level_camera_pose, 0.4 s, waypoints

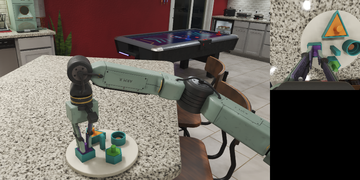R -150 447 623, 0 100 0, 82 0 58, 14. Base. Camera 514, 1 38 92, 100 -2 0
R463612406500600500582500558014 B500500500

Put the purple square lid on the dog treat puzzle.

R463612406500600500583500556028
